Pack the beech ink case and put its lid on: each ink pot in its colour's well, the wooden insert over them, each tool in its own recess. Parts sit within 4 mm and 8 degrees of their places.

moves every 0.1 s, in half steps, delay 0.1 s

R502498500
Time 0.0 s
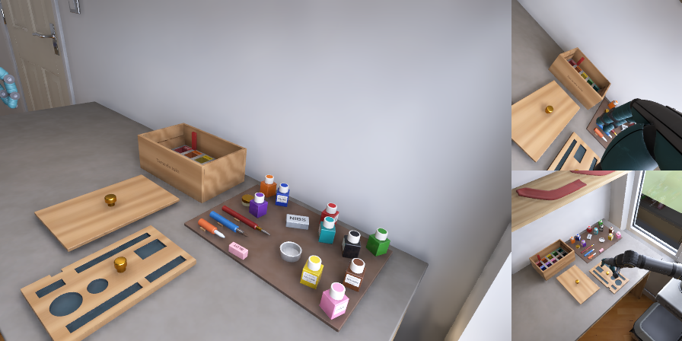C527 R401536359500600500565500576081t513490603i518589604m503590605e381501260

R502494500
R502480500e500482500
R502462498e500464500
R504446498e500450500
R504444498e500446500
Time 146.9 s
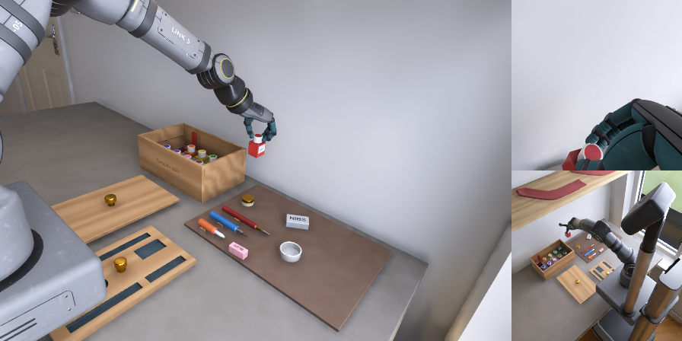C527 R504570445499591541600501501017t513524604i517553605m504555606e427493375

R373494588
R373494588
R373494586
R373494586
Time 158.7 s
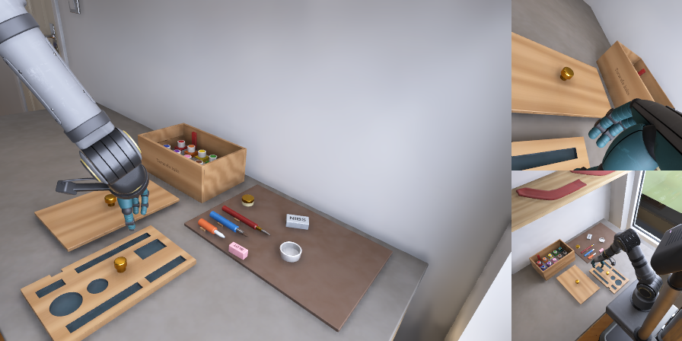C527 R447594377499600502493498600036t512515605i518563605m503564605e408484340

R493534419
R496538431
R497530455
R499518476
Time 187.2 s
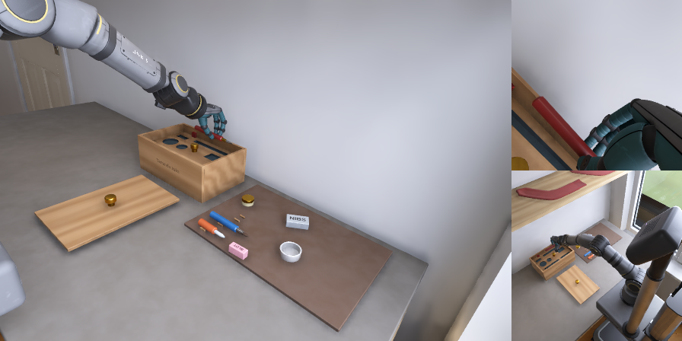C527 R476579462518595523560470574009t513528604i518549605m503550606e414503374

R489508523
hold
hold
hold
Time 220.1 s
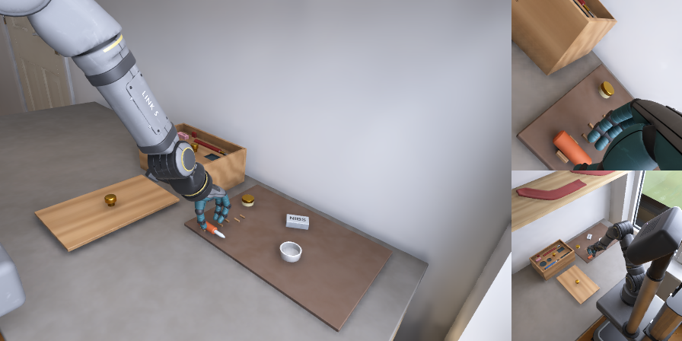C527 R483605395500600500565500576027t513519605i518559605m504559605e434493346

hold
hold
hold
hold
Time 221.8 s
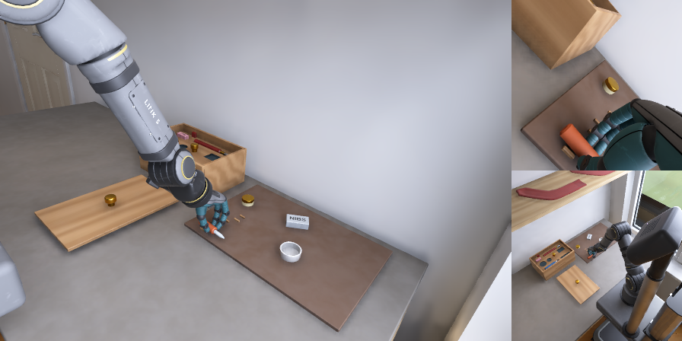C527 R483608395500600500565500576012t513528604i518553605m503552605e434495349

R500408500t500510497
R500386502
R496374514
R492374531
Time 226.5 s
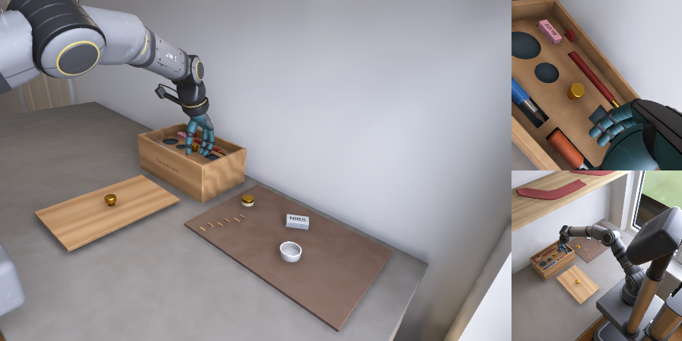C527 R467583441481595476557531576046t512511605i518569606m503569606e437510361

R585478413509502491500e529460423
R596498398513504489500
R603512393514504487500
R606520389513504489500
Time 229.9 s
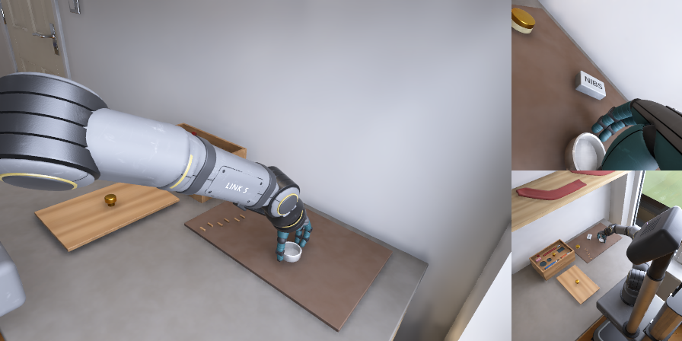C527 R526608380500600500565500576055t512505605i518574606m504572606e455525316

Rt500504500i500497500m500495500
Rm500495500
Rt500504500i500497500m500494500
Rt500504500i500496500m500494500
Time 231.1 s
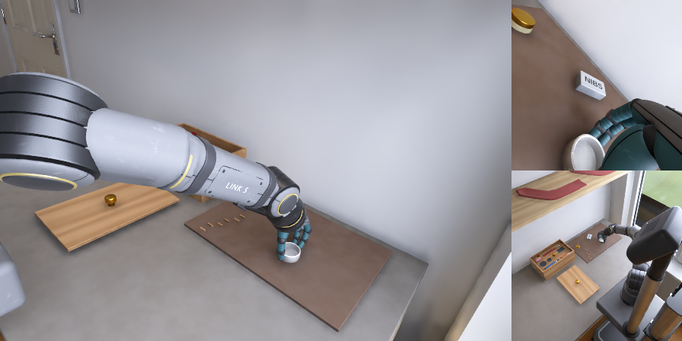C527 R526608380500600500565500576043t513509604i518563605m503565605e455525316

R500494500i499490498
R500470500t501514498i499487497m500494499
R500438502
R495406505i500488498
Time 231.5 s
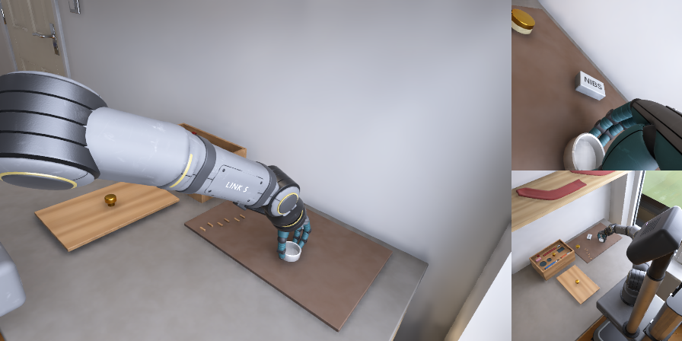C527 R526607380500600500565500576040t513511605i518563606m503564605e455525316

R486386515
R468388535e478428499
R447400556e474426513
R426424580502500502500e470426531
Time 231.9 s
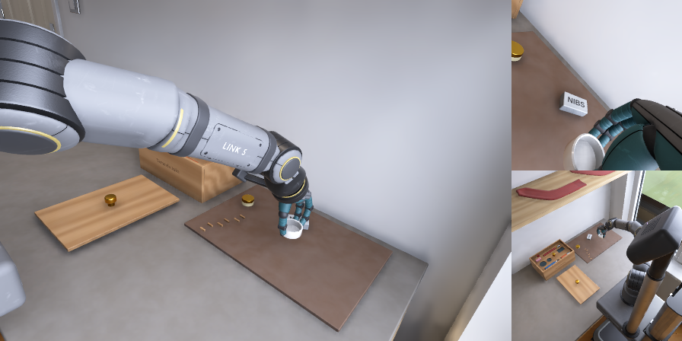C527 R525591382501600500565499576040t513510604i518562606m503563605e452515315

R410444596502500500500e466426548
R401464605
R396478611502500498500
R396484613
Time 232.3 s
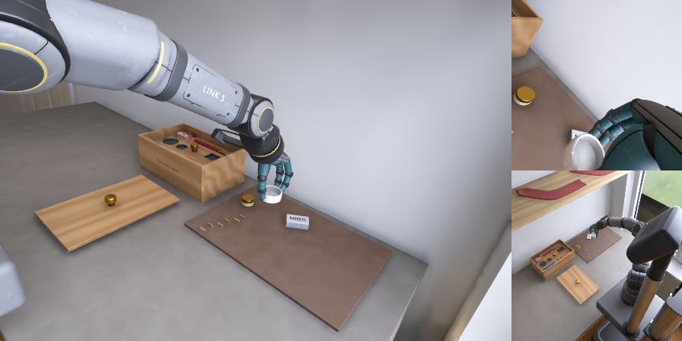C527 R512581396501600501566499576039t513510604i518562606m503562605e447503322

R394488613
R394490613502498500500
R394490613
R396490613502500498500
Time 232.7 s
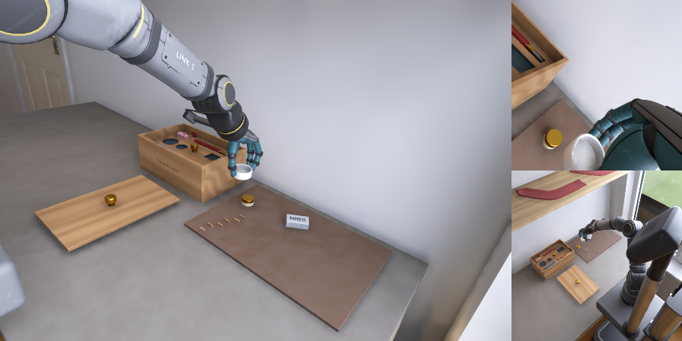C527 R496579414501600502565498576039t513510604i518562606m503562605e440495335

R396488613502500498500
R394488613502500498500e444494580
R394488613502500498500e449502575
R394490613502500498500e451512573
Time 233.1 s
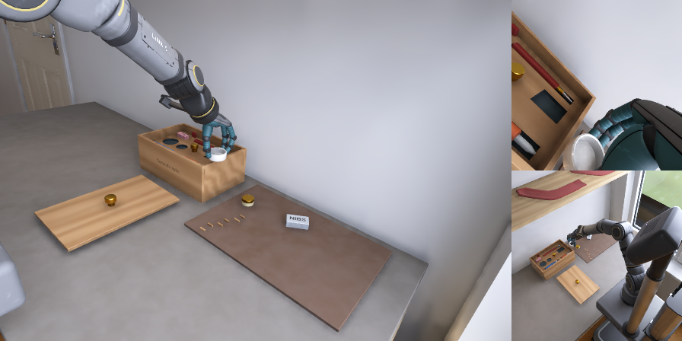C527 R480577432502600503565497576039t513510604i518562606m503562605e432493349

R394490613502500498500e451520571
R394490613502500496500e454528569
R396490611e454534569
R401492607504500496500
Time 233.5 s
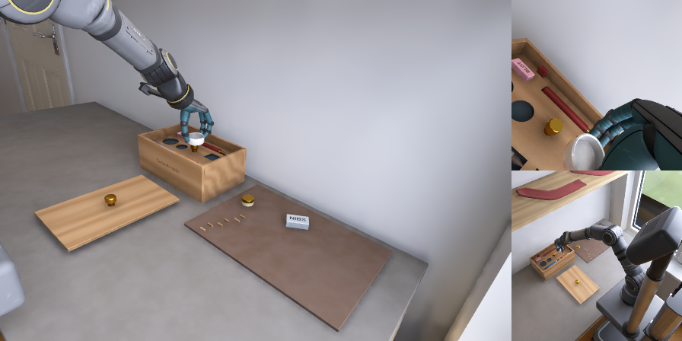C527 R464576450502600504565496576039t513510604i518562606m503562605e425495360

R408496600
R417500587
R431506573
R445518556
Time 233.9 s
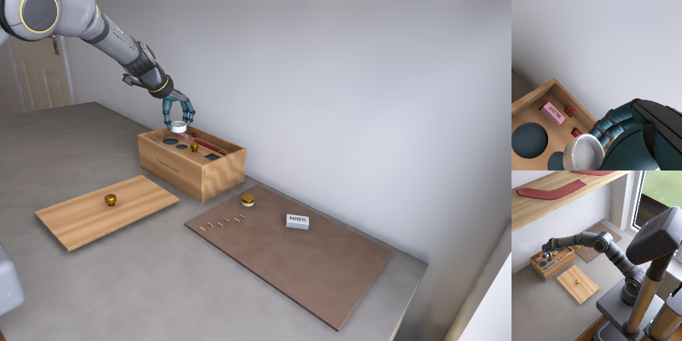C527 R449575467504600505565494576039t513510604i518562606m503562605e418502371

R461528542
R477526524
hold
hold
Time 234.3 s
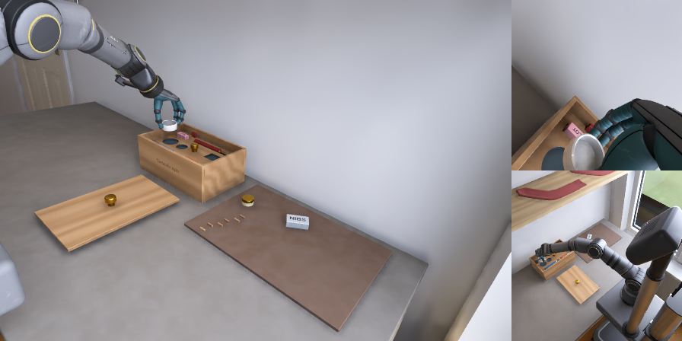C527 R442579475504600505565494575039t513510604i518562606m503562605e414509377

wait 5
R502498498
hold
hold
R506506501498500498500
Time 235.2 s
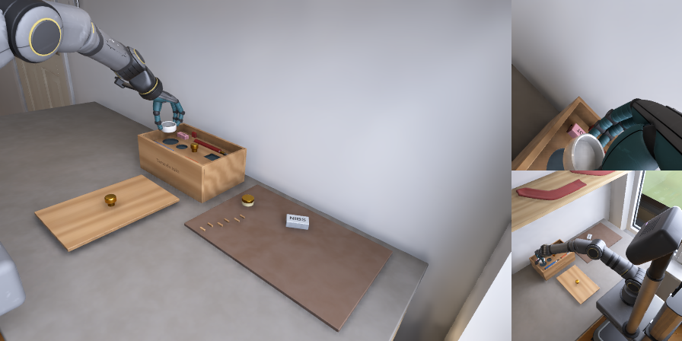C527 R441580475504600505565493576039t513510604i518562606m503562605e414510377

R508516501496500496500
R508526501
R506532501498500496500
R504534500
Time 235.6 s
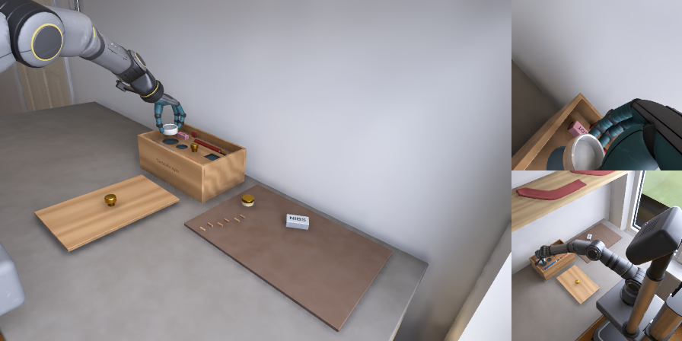C527 R442582476506600504565493576039t513510604i518562606m503562605e414512378

R502534500
R500528498
R500522498
R500512498
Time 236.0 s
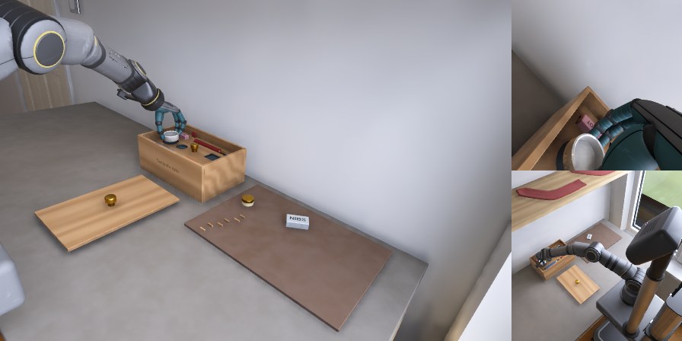C527 R442588476507600504565493576039t513510604i518562606m503562605e413515380

R500506496
R498502496
R498502496
R498502496
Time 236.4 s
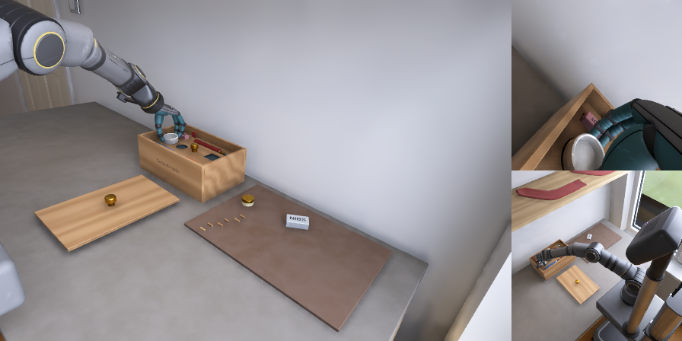C527 R442589475507600504565493576039t513510604i518562606m503562605e413515380

R500504498
R500504498
hold
hold
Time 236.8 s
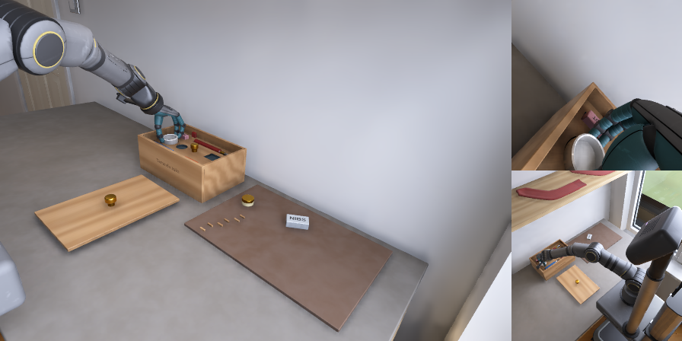C527 R442590475507600504565493576039t513510604i518562606m503562605e413515380

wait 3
Rt500508499i499495499m500497499
Rt500499500i500499500m500499500
Ri500501500m500501500
Rt500499500i500502500m500502500
Rt500498500i500502500m500503500
Rt500497500i500503500m500503500
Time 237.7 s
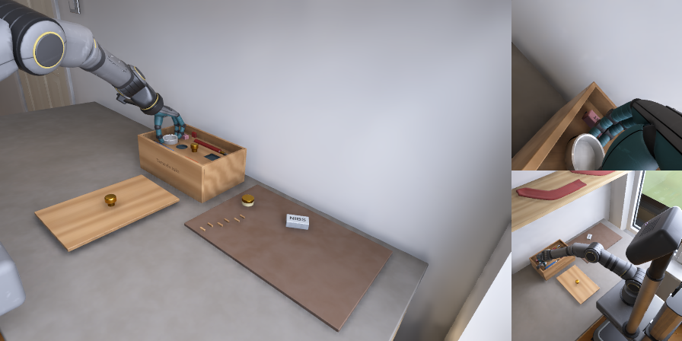C527 R442590475507600504565493576044t513509604i518565606m503564605e413515380

Rt500495500i500507500m500507500
Rt500498500
Rt500501500
hold
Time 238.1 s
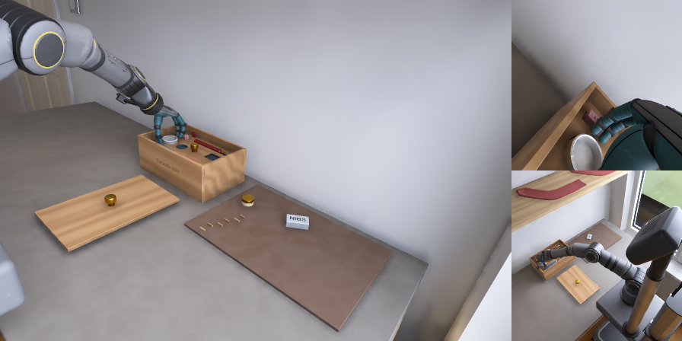C527 R442590475507600504565493576053t512505604i518571606m503571605e413515380

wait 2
R502480498t500504500i500496500m500496500
R504462496
R522446484
R542442467t500504500
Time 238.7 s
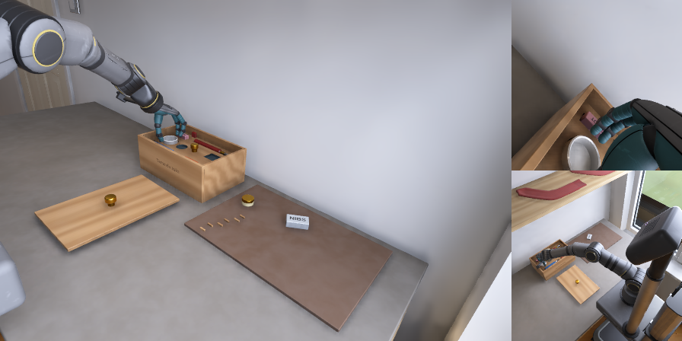C527 R442588475507600504565493576048t513509604i518569606m503569605e413514379

R573450444500500502500t500501500
R593464426498500504500e557448444
R611482414497500506500
R620494407
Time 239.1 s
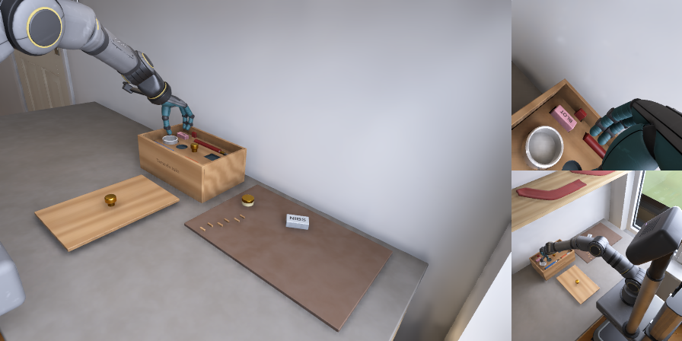C527 R451580468506600504565493576044t513511604i518568606m503568605e418506373

R622500405498498504500
R622504403498500504500
R622506403498500504500
R622508403497500506500
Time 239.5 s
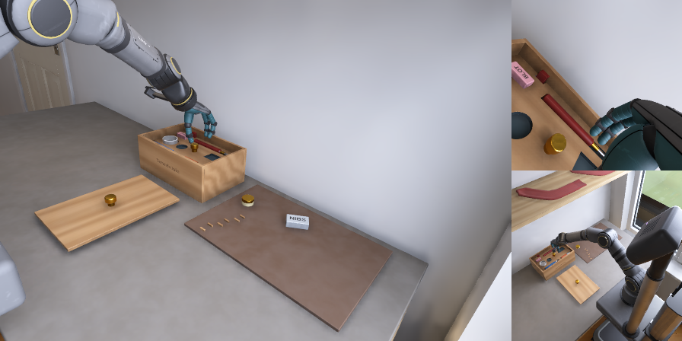C527 R469580454504600503565495576044t513511604i518568606m503568605e428501364

R622512405495500505500
R620520407
R609528414498500504500
R595538425
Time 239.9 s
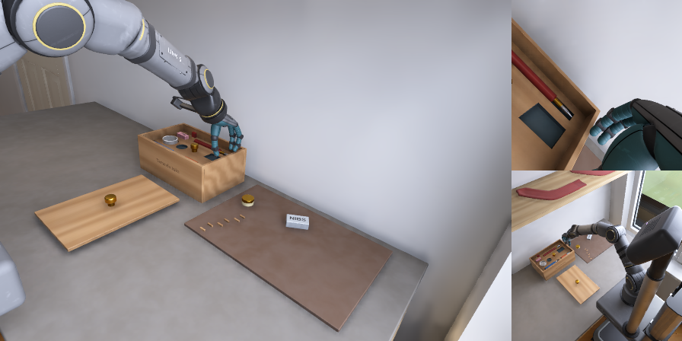C527 R488582438501600501565499576044t513511604i518568606m503568605e438503354

R575556440e546552465
R555572456500500502500
R533580474
R518578486
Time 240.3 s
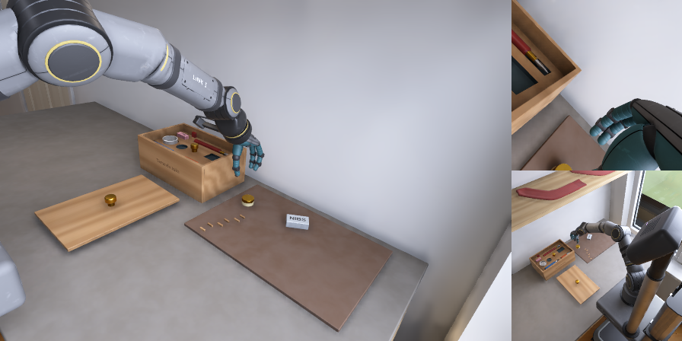C527 R501590428500600500565500576044t513511604i518568606m503568605e445510347

R507556495
hold
R500512500
hold
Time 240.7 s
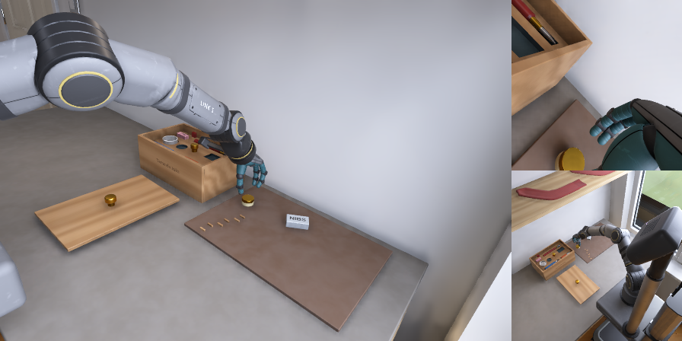C527 R503600426499600500565500576044t513511604i518568606m503568605e447516348

hold
hold
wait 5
R498514500
R498528500500502498500
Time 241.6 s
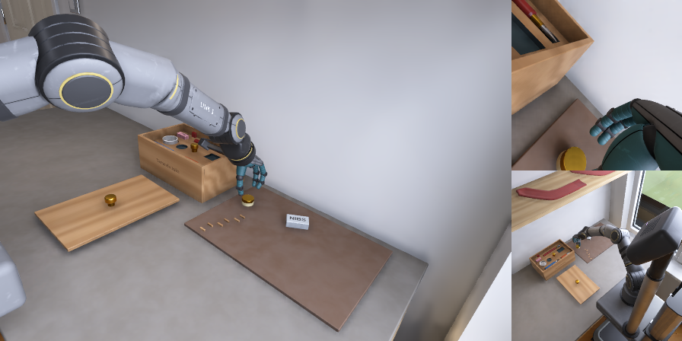C527 R503600426500600500565500576044t513511604i518568606m503568605e447517348

R498538500
R498538500
R498528500
R500516500
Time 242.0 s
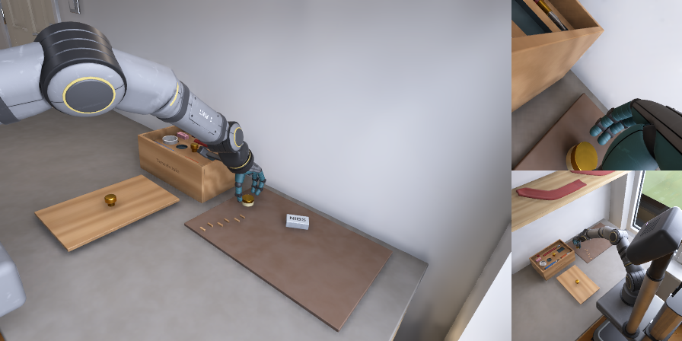C527 R503606426500600500565500576044t513511604i518568606m503568605e447519350

hold
hold
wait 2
Rt500505500i500495500m500495500
hold
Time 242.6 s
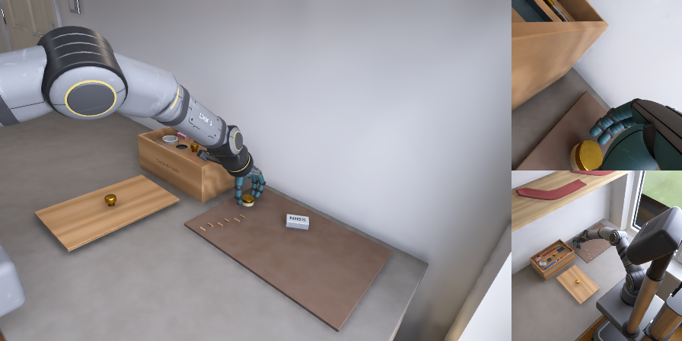C527 R503607426500600500566500576044t513511604i518568606m503568605e447520351

Ri500494500m500495500
Rt500504500i500494500m500495500
Rt500504500i500494500m500495500
Rt500504500i500493500m500495500
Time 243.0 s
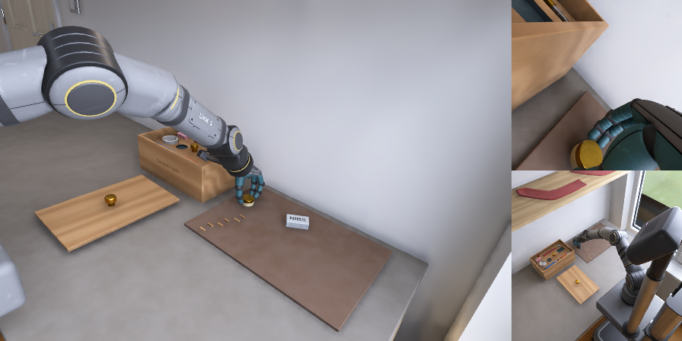C527 R503607426500600500565500576033t513516604i518562606m503562605e447520351

Rt500504500i500493500m500495500
Rt500499500i500497500m500497500
Rt500505499i499496498m500499499
Rt501512498i499494498m500498499
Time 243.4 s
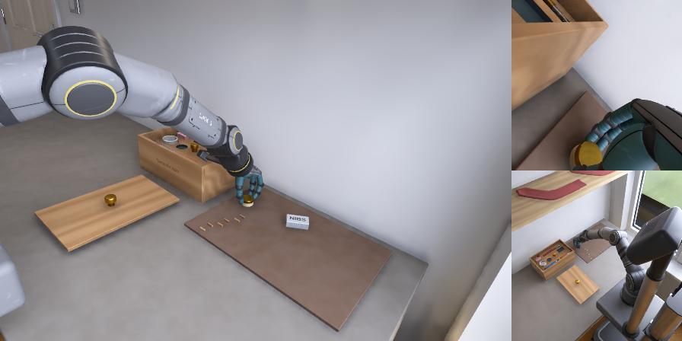C527 R503607426500600500566499576027t513517605i518556606m503557606e447520351

Rt501516496i499492497m500497498
hold
R500486500t501515497i500490498m501495499
R500460500t501514497
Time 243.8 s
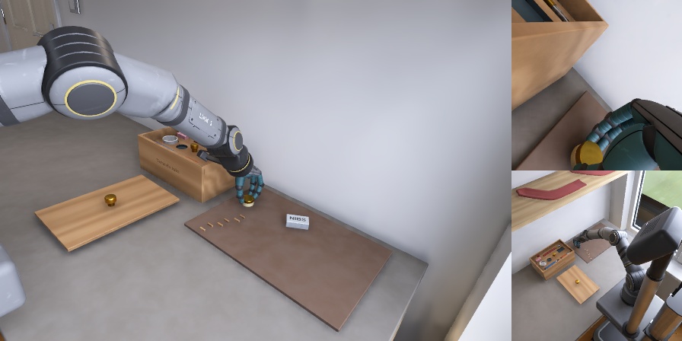C527 R503607426500600500566500576025t513520604i517556605m503558605e447520351

R500430498i500490497
R500402498
R496388502
R487380511
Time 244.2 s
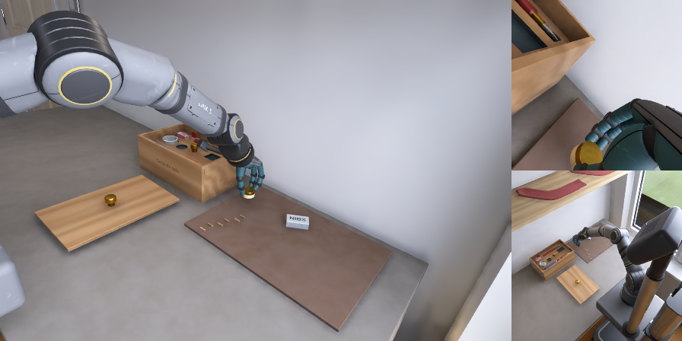C527 R503599426501600500566499576025t513519604i518555605m504557606e446515349

R469388523
R449400538
R425424556500500498500e462452518
R410448568502500498500e456460531
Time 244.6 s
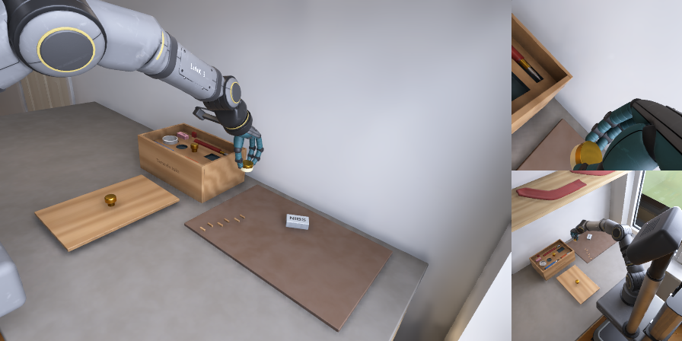C527 R499581429501600500566499576025t513519605i518555605m504557606e443505347

R398470577504500496500e451468543
R392488582
R390498584504498496500
R390504584504498496500
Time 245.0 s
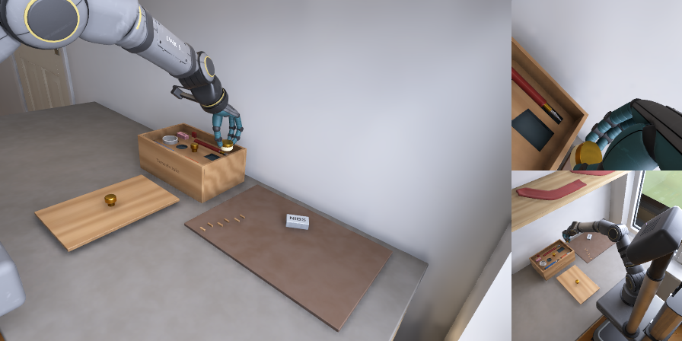C527 R486575439502600502566497575025t513519605i518555605m504557606e435499353

R390508584506500497500
R392510582506500497500
R401510575506500497500
R414510564504500496500
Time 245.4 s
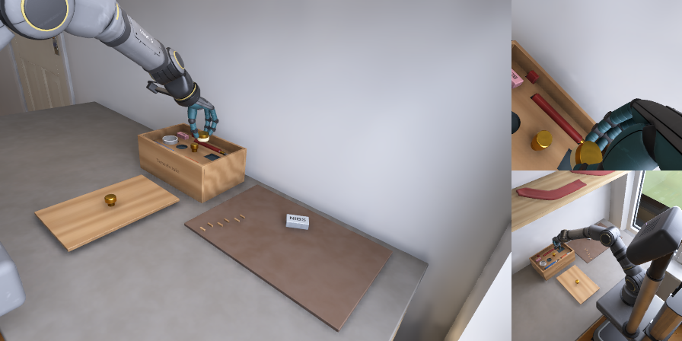C527 R467576455504600504565494576025t513519605i518555605m504557606e426499363

R427512554
R438514545
R456514533
R474510519
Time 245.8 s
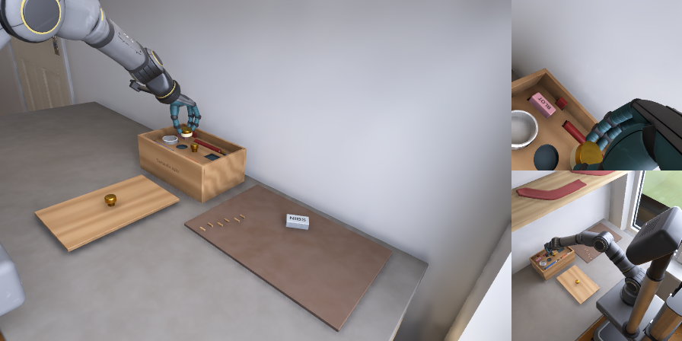C527 R455578464505600506565492575025t513519605i518555605m504557606e420502370

hold
hold
R500498500
hold
